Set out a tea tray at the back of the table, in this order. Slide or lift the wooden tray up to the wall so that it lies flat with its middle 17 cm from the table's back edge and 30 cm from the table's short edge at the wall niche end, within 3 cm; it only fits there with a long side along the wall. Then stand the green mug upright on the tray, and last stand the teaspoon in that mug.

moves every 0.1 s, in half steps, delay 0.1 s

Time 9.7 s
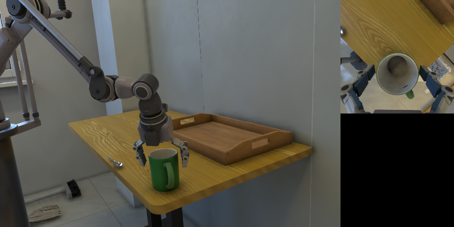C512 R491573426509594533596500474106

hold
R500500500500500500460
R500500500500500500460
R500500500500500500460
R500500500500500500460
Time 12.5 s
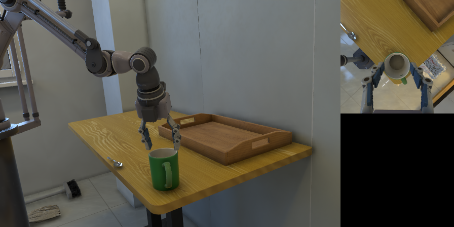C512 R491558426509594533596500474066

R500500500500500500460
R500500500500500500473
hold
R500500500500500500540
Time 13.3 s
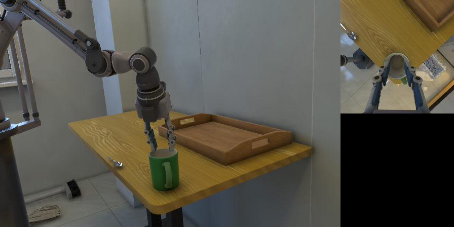C512 R491558426509594533596500474044

R500500500500500500540
R500500500500500500527
hold
hold
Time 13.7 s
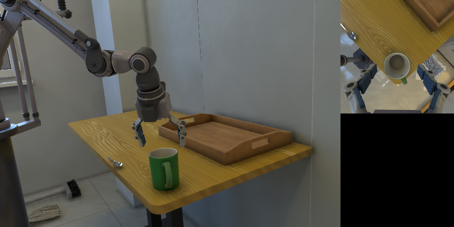C512 R491558426509594533596500474104

hold
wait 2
R499524504
R500546508
R501554506
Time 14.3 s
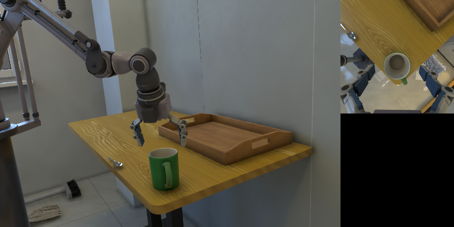C512 R491560426509594533596500474106

R501552504
R498542502
R498530500
R500516500
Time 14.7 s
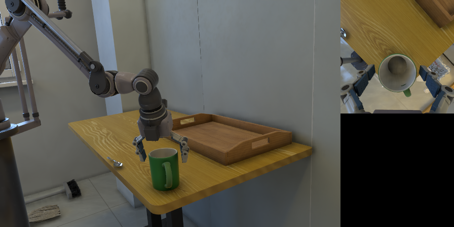C512 R491571428509594533596500474106

hold
R500500500
hold
R500500500500502500460
R500500500500502500460
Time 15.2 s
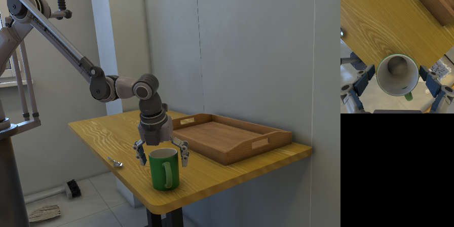C512 R491573428509594533596500474106

R500500500500500500460
R500500500500500500460
R500500500500500500460
R500500500500500500490
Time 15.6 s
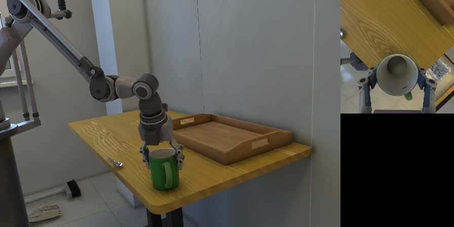C512 R491572427510594533596500473076

R500500500500500500490
R500500500500500500490
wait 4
R500486500
R500470500
R500454500
R500446500
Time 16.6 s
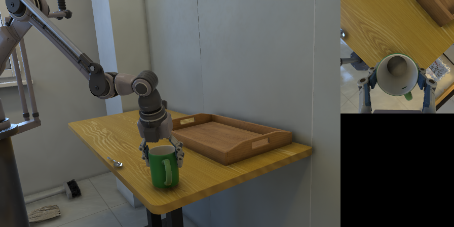C512 R491569427510594533596500473076

R500446500
R500454500
R500472500
hold
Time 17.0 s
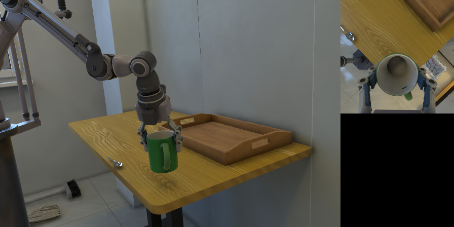C512 R491559427510594533596500473076

hold
hold
R508500521
R518500545
R525498562
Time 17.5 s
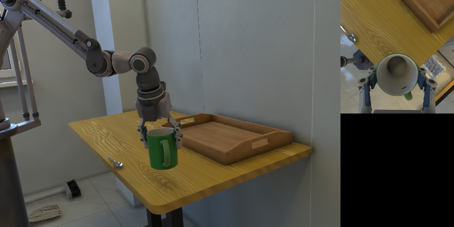C512 R492558429510594533596500473076

R528498568
R533496579
R535494589
R538492596
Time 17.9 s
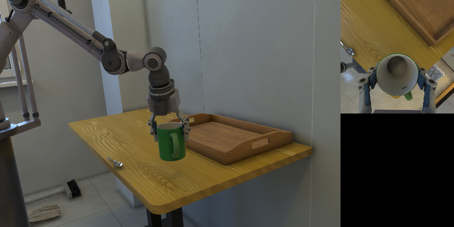C512 R498557444509594533596500473076

R541492600
R541492600
R541494600
R539496600
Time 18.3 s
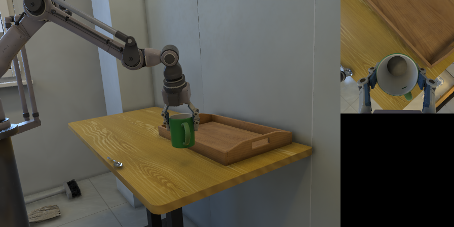C512 R507556466509594533596500473076

R539498600
R541504598
R540508596
R537514588
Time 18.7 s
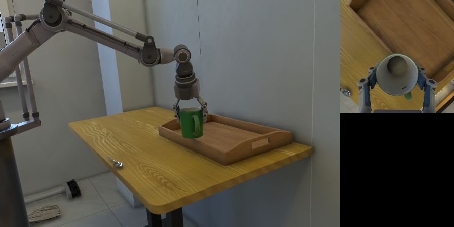C512 R517556488509594533596500473076

R531520579
R525528562
R520534547
R514536530
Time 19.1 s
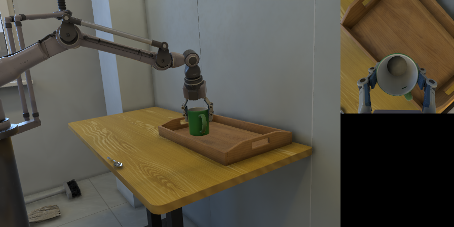C512 R524561505509594533596500473076

R508536519
R502530508
R500520502
R500510500
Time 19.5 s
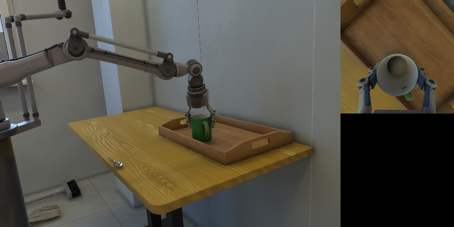C512 R526569510510594533596500473076

hold
hold
R500502500500500500530
hold
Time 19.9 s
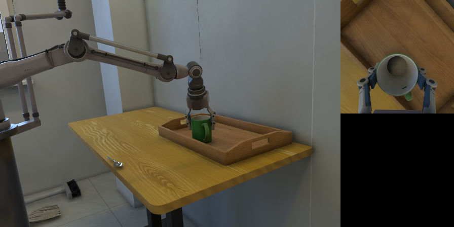C512 R526570510510594533596500473076

hold
hold
hold
hold
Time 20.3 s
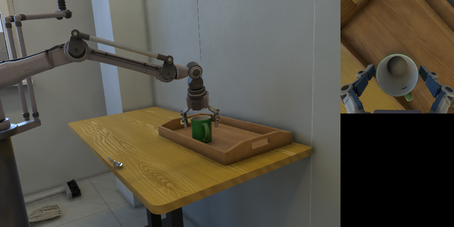C512 R526570510510594533596500473106

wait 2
R498474498
R493448497500498502500
R474438491500492502500
R447440482500486500500
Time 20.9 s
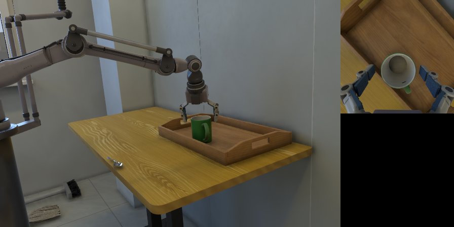C512 R525563509509594533597500474106

R423458475500480500500
R408480470498474500500
R401496467498472502500
R401506467498474502500
